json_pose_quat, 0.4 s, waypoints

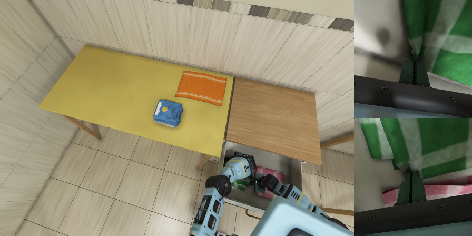R 513 -109 589, 1 8 -100, 100 7 1, 2. L 632 65 605, 19 30 -94, -98 3 -18, 3. Base. Camera 311 373 1787, 41 12 -90, 28 -96 -1
{"right": {"position": [0.513, -0.109, 0.589], "rotation": [0.024, -0.681, -0.731, -0.031], "gripper": 0.002}, "left": {"position": [0.632, 0.065, 0.605], "rotation": [0.175, -0.694, 0.697, 0.042], "gripper": 0.003}, "base": [0.000, 0.000, 0.000]}

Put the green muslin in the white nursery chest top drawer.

{"right": {"position": [0.515, -0.106, 0.613], "rotation": [0.049, -0.681, -0.729, -0.052], "gripper": 0.000}, "left": {"position": [0.633, 0.065, 0.604], "rotation": [0.176, -0.694, 0.697, 0.042], "gripper": 0.001}}
